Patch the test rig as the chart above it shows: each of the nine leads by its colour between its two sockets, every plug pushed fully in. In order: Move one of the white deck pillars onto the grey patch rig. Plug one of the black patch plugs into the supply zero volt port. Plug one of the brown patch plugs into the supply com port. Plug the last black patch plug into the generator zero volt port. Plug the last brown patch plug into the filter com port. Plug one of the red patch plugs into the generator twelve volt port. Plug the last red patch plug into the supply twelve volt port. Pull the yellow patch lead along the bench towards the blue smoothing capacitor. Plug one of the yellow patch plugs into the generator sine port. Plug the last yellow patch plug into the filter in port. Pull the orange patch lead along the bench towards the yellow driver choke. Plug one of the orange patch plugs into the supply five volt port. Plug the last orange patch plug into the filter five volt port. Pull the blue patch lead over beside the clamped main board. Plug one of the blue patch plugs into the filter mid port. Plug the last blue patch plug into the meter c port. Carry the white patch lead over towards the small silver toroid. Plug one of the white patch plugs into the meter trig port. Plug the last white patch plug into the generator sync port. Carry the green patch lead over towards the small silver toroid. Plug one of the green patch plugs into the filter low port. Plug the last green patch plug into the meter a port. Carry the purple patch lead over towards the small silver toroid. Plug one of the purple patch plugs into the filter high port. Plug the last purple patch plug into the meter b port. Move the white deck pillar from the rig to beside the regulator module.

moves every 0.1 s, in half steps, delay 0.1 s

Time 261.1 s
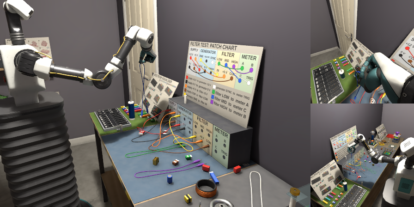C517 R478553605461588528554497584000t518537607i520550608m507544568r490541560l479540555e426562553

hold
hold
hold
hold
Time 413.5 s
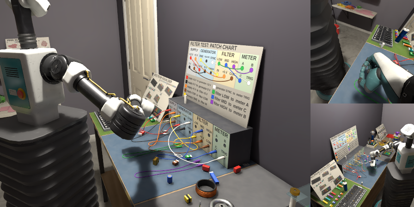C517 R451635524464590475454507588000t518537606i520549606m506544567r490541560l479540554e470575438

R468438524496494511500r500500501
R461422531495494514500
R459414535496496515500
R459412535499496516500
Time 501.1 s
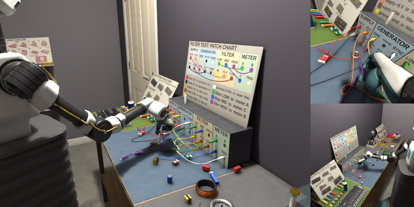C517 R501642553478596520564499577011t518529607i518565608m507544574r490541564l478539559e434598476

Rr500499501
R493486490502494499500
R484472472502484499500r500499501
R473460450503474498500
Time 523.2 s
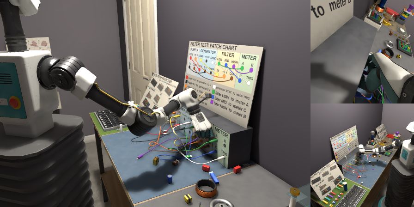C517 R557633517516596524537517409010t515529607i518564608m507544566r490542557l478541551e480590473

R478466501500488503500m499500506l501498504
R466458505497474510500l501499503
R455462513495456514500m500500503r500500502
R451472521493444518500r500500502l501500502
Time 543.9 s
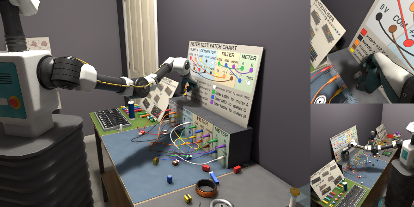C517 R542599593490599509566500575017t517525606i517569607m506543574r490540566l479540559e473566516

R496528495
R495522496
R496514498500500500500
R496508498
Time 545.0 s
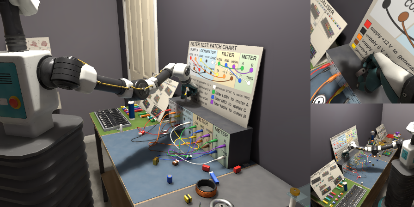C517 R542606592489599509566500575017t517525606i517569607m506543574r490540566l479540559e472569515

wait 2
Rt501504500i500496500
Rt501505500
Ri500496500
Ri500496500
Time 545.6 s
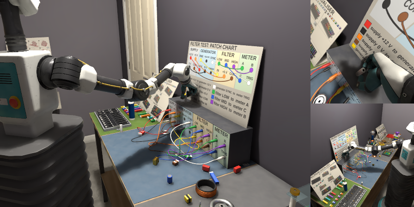C517 R541606592489599509566500575013t517527606i517567607m506543574r490540566l479540559e472569515

Ri501496500
Rt500501500i501496500
Rt500502500i501496500
Rt500503500i500496500
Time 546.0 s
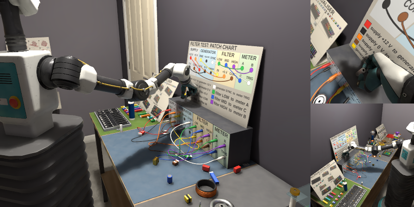C517 R541606592489599509566500575008t518530606i518562607m506543574r490540566l479540559e472569515

Rt500504500i500496500
Ri500498500
Rt500500499i500499499
Rt500502498i500496498m500500498r500501498l500500498
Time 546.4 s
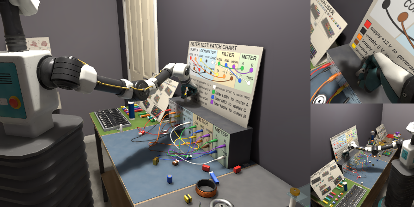C517 R541606592489599509566500575004t518533607i518559608m506543574r490540566l479540559e472569515

Rt501504497i501495497m500500497r500500497
Rm500500497l501500497
Rt500505499i501495498m500500497r500500497
Ri501494498m500500497r500500497l501501498
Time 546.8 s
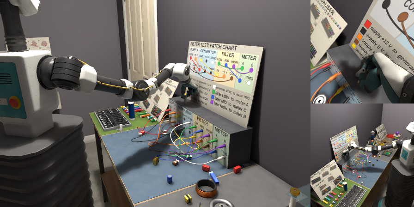C517 R541606592489599509566500575003t518533606i518559607m507543571r490540564l479540557e472569515

Rm500500497l500500498
Rm500500497r500500497l500500498
hold
Rt501505498m500500497r500501497l500501498
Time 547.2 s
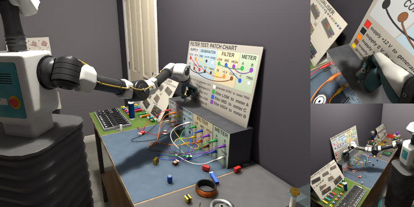C517 R541606592489599509566500575003t517533606i518559608m507543567r490540560l479540554e472569515

hold
hold
R495486496t500506497i501494496m500501498r500501498l500501498
R489476496t501508496i502491495
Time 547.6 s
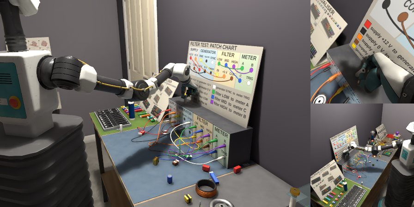C517 R541606592489599509566500575003t518533606i518559608m507543565r490541558l478541553e472569515

R480466493
R466464488t501509496i502490495m500501499r500501499
R450470480
R433480473
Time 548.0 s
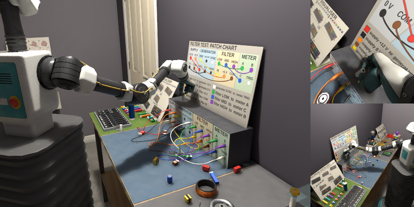C517 R537600590490599509566500575004t518533606i519558608m507545563r490542556l478542551e472573513

R417494465
R406502460
R403518460
R406530460
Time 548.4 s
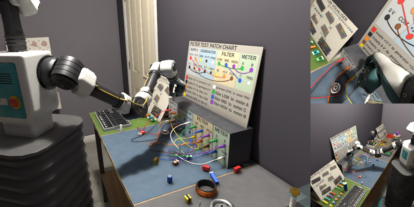C517 R521600584490599509566499575004t518533606i519558608m507545563r490542556l478542551e470586503

R407542462
R411544464
R408546463
R410544462
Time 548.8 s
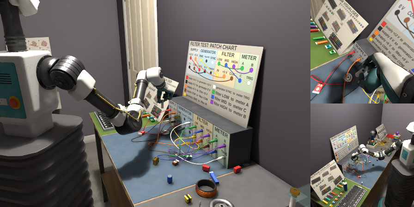C517 R504608576490599509566499575004t518533606i519558608m507545563r490542556l478542551e464599491

R410544462
R414546464
R418556466
R427564472
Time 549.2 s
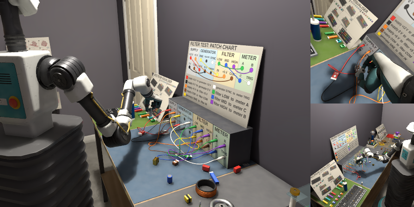C517 R487618569490599509566500575004t518533606i519558608m507545563r490542556l478542551e452609483

R437576479
R447584485
R462584489
R474578492
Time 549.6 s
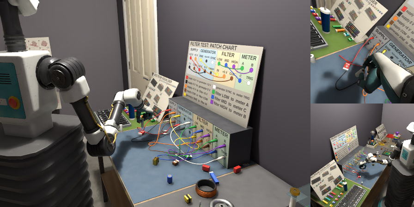C517 R475633565489599509566500575004t518533606i519558608m507545563r490542556l478542551e436616475

R488564497
R494554499
R496542501
R496528501
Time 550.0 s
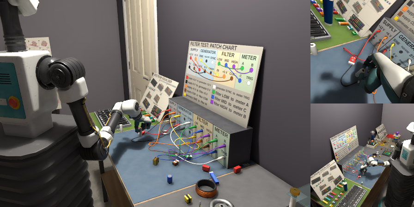C517 R473646564489599509566500575004t518533606i519558608m507545563r490542556l478542551e430618471

R497512500
hold
hold
hold
hold
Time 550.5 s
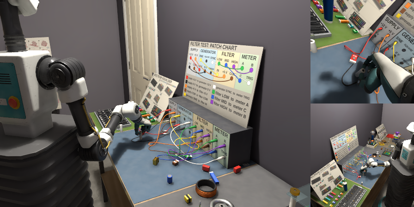C517 R473649564489599509566500575004t518533606i519558608m507545563r490542556l478542551e429618470

R498498501
R500498503
hold
R500498503
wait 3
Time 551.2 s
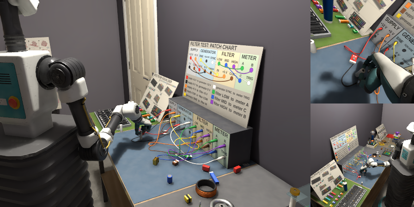C517 R473649565489599509566500575004t518533606i519558608m507545563r490542556l478542551e429618471

R497498500
R497500500
R497502500
R497502500
R497502500
R497502500
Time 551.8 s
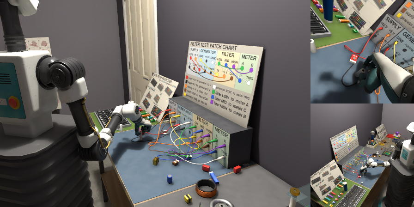C517 R473650565489599509566500575004t518533606i519558608m507545563r490542556l478542551e429618470

R498504501
Ri501490493r499501500
R497496500
hold
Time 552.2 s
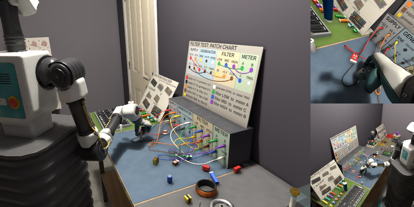C517 R473651565489599509566500575004t518533606i518558608m507545563r490542556l478542551e429618470

hold
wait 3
Rt501506498i502492496
Rt500502499i500498499
R500498500t500499500i500501500
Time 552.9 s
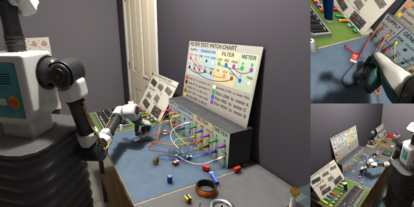C517 R473651564489599509566500575004t518533606i518558608m507545563r489543556l478542551e429618470

Rt500496501i499504500
Rt500494501i499506499m500500501
Rt498485500i498517499m500499505r500498504l500500503
Rt498488501i498513500m500499506r500499504l500499504
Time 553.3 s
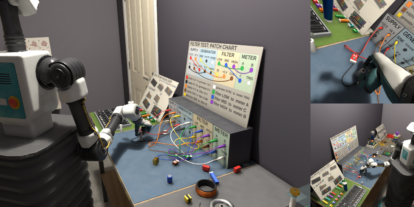C517 R473651564489599509566500575009t518530607i518562608m507545563r489543556l478542551e429618470

Rt499493500m500500506r500498507l501497505
Rt500499499i500501500m500500506l501498505
Rm500499505r500499505l500500503
Rm500499504r500500502l500500502
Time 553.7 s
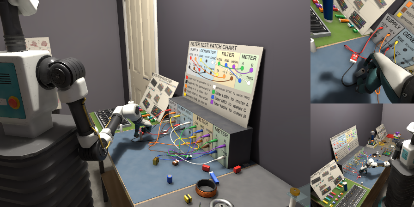C517 R473651564489599509566500575026t516519607i516575608m507545570r490540563l478539556e429618470

Rr500500502l501500502
Rl501500501
Rl501500501
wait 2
R497494500
R497482500
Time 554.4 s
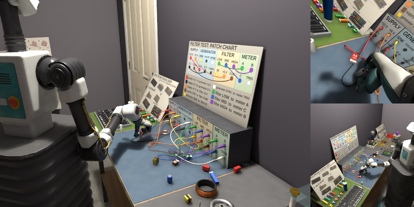C517 R473651564489599509566500575025t517519606i516574608m507543574r490540566l479539559e429618470

R497466500
R497446500
R498428497501498502500
R494414482501494502500
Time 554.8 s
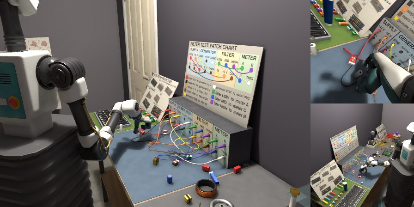C517 R473643564489599509566500575025t517519606i516574608m507544574r490540566l479539559e430618471

R492408466502490503500
R490406450504488505500
R490412446504486505500
R489420448502486506500
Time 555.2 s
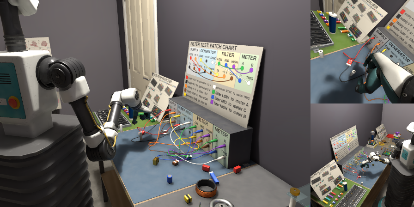C517 R472626557487598511561499579025t517519606i516574608m507544574r490540566l479539559e438617467

R488426454502486506500
R491442464502490506500
R491458474501492504500
R493478488
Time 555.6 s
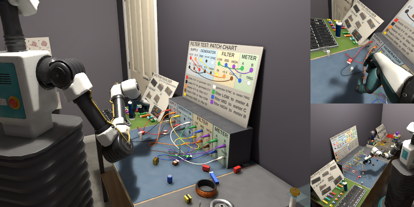C517 R470613548483598511554500584025t517519606i516574608m507544574r490540566l479539559e457609455

hold
hold
hold
hold
